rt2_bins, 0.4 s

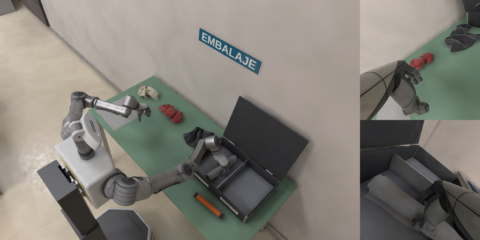R 772 -316 34, 0 1 -100, -1 -100 -1, 29, tips 14 23 135, 26 68 136, 7 68 135, -11 66 132. L 592 301 184, -8 0 -100, -99 -8 8, 59, tips 12 -13 134, 25 -88 135, 7 -88 135, -12 -89 132. Base. Camera -128 -791 1603, 47 47 -75, 73 -69 2

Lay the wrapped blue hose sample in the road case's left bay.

0 128 128 124 128 128 128 221 128 128 128 128 128 128 128 128 128 128 128 128 128 128 128 128 128 128 109 128 128 128 128 128 128 128 128 128 128 128 128 128 128 128
